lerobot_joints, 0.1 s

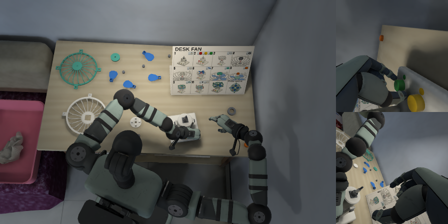R joints 147 77 50 111 39 -44 -97, 440 -239 309, 13 36 -92, 33 86 39, 35, tips 12 7 105, 13 72 105, 5 37 63, -9 33 56. L joints 93 -4 63 94 26 33 -89, 455 -170 38, 45 2 -89, -21 97 -8, 15, tips 12 -20 105, 13 -58 106, 5 -37 59, -8 -34 52. Torso joints 700. Base. Camera -76 -162 1580, 35 10 -93, 40 -92 5
{"right_j1.pos": 147.4, "right_j2.pos": 77.4, "right_j3.pos": 50.1, "right_j4.pos": 110.5, "right_j5.pos": 39.2, "right_j6.pos": -43.7, "right_j7.pos": -96.9, "right_grip.pos": 43, "right_thumb_x.pos": 12.3, "right_thumb_y.pos": 6.8, "right_thumb_z.pos": 104.7, "right_index_x.pos": 12.6, "right_index_y.pos": 71.6, "right_index_z.pos": 105.1, "right_middle_x.pos": 5.4, "right_middle_y.pos": 36.9, "right_middle_z.pos": 62.5, "right_ring_x.pos": -8.7, "right_ring_y.pos": 33.4, "right_ring_z.pos": 55.8, "left_j1.pos": 92.8, "left_j2.pos": -3.7, "left_j3.pos": 63.0, "left_j4.pos": 94.0, "left_j5.pos": 25.7, "left_j6.pos": 33.0, "left_j7.pos": -89.4, "left_grip.pos": 18, "left_thumb_x.pos": 12.0, "left_thumb_y.pos": -20.2, "left_thumb_z.pos": 105.0, "left_index_x.pos": 13.2, "left_index_y.pos": -58.2, "left_index_z.pos": 105.7, "left_middle_x.pos": 4.9, "left_middle_y.pos": -36.5, "left_middle_z.pos": 58.6, "left_ring_x.pos": -8.2, "left_ring_y.pos": -34.2, "left_ring_z.pos": 52.5, "t1.pos": 699.8, "forward.pos": 0.0, "left.pos": 0.0, "turn_left.pos": 0.0}

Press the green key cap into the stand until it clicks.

{"right_j1.pos": 147.5, "right_j2.pos": 77.4, "right_j3.pos": 50.1, "right_j4.pos": 110.5, "right_j5.pos": 39.2, "right_j6.pos": -43.7, "right_j7.pos": -96.9, "right_grip.pos": 43, "right_thumb_x.pos": 12.4, "right_thumb_y.pos": 7.4, "right_thumb_z.pos": 104.6, "right_index_x.pos": 12.6, "right_index_y.pos": 72.4, "right_index_z.pos": 105.7, "right_middle_x.pos": 5.4, "right_middle_y.pos": 36.9, "right_middle_z.pos": 62.6, "right_ring_x.pos": -8.7, "right_ring_y.pos": 33.9, "right_ring_z.pos": 55.4, "left_j1.pos": 93.1, "left_j2.pos": -3.6, "left_j3.pos": 63.3, "left_j4.pos": 94.4, "left_j5.pos": 26.1, "left_j6.pos": 33.0, "left_j7.pos": -89.1, "left_grip.pos": 17, "left_thumb_x.pos": 13.0, "left_thumb_y.pos": -21.2, "left_thumb_z.pos": 104.0, "left_index_x.pos": 13.2, "left_index_y.pos": -58.0, "left_index_z.pos": 105.7, "left_middle_x.pos": 4.9, "left_middle_y.pos": -36.5, "left_middle_z.pos": 61.6, "left_ring_x.pos": -8.3, "left_ring_y.pos": -34.1, "left_ring_z.pos": 54.6, "t1.pos": 699.8, "forward.pos": 0.0, "left.pos": -0.1, "turn_left.pos": 0.0}
